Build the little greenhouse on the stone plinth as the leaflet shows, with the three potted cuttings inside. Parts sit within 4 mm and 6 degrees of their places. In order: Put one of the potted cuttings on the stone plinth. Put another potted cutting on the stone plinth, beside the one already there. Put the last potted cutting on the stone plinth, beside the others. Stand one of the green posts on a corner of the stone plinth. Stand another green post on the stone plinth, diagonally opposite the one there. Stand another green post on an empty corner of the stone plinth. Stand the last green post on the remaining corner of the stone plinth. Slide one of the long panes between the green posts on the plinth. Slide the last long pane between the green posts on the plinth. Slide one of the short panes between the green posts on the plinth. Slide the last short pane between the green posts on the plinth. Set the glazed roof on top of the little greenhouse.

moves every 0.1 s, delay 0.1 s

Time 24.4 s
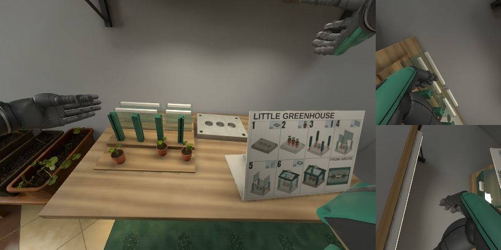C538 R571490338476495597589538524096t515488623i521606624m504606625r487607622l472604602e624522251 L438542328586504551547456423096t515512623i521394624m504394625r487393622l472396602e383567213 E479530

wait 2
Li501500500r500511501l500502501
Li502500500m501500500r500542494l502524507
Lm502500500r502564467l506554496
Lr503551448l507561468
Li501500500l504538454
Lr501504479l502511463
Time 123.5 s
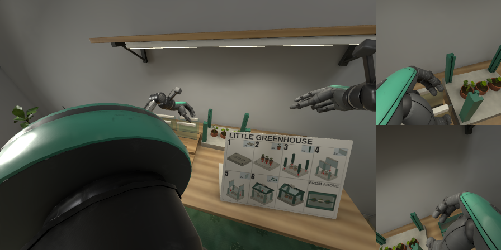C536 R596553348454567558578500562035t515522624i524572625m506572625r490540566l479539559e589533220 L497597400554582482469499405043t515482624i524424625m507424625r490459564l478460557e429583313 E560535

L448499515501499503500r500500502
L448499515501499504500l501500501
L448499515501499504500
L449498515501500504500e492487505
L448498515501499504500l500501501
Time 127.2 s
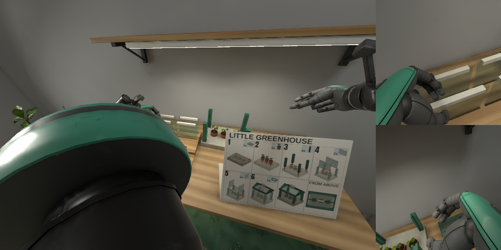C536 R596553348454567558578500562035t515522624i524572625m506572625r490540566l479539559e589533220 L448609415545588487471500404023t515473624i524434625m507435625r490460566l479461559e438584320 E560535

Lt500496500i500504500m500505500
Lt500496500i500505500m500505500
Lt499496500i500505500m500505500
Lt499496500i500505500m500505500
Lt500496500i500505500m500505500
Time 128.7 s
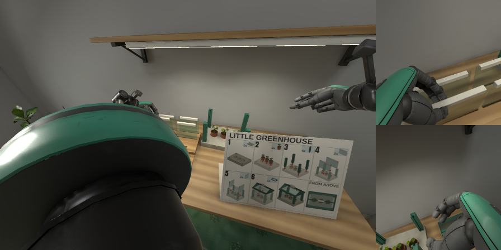C536 R596553348454567558578500562035t515522624i524572625m506572625r490540566l479539559e589533220 L447600412545588487471501404008t515467625i523444625m506445625r490460561l479460555e436583319 E560535

L498469463500501500500
L514472463
L533476469t500491497r500499498l500499499
L547480476499501500500
L552483481
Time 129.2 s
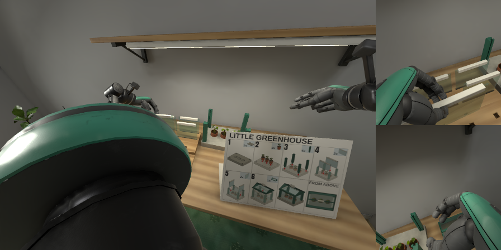C536 R596553348454567558578500562035t515522624i524572625m506572625r490540566l479539559e589533220 L458587396544589487471501404008t516467625i524443625m507444626r490459558l479460553e437591310 E560535

L553484483r500499499l500499499
L553484482500501499500
L552483482
L552483482500501499500
L552483483
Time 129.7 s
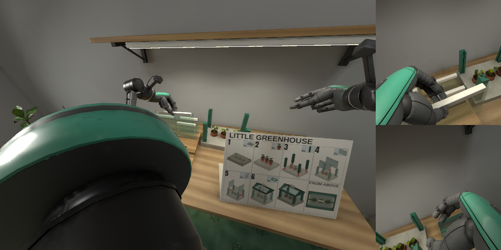C536 R596553348454567558578500562035t515522624i524572625m506572625r490540566l479539559e589533220 L485579386544589487470501405008t516467624i524443625m507444626r490458557l478459552e442594310 E560535

L552484483500501500500
L552484483
L552484482
L551483482500501499500
L551483483
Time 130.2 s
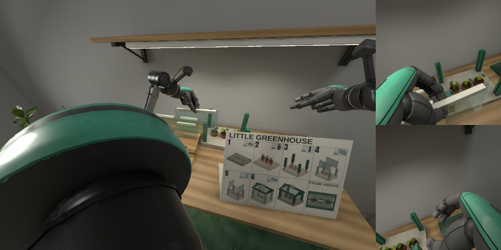C536 R596553348454567558578500562035t515522624i524572625m506572625r490540566l479539559e589533220 L513571377544589486469500405008t516467624i524443625m507444626r490458557l478459552e447591318 E560535

L551484483t499492498m499506497r499499499
L551484484500501500500
L552484489
L550485498
L539490518
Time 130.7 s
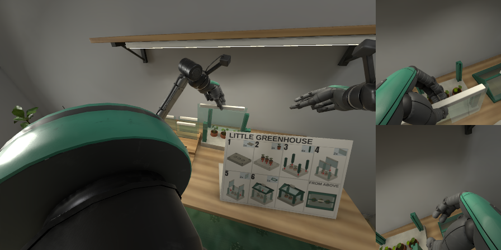C536 R596553348454567558578500562035t515522624i524572625m506572625r490540566l479539559e589533220 L540563370543589485467500406008t515467625i524443625m506445625r490457556l478459552e455581332 E560535

L525495536500501499500
L513503535
L506509523
L502508511
hold
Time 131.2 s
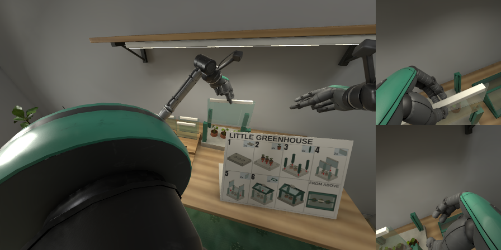C536 R596553348454567558578500562035t515522624i524572625m506572625r490540566l479539559e589533220 L548565383544589484466500406008t515467625i524443625m506445625r490457556l478459552e459576337 E560535

hold
hold
L500500501501501500500
L501502502502503500500
L501503502502503500500
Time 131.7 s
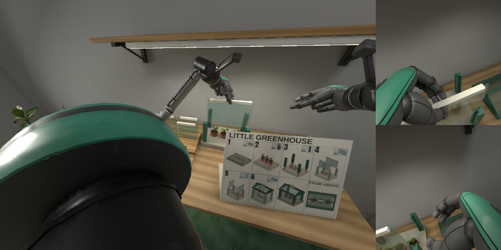C536 R596553348454567558578500562035t515522624i524572625m506572625r490540566l479539559e589533220 L548566383543589485465501407008t515467625i524443625m506445625r490457556l478459552e459576337 E560535

L501504501501502500500
hold
Li500502500
hold
hold
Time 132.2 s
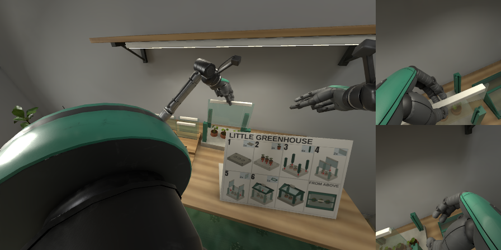C536 R596553348454567558578500562035t515522624i524572625m506572625r490540566l479539559e589533220 L549567384543589485463502407008t515467625i524443625m506445625r490457556l478459552e459577336 E560535

L500502499501501501500
L500505499501501502500
L500506499
L500505500
L500503500
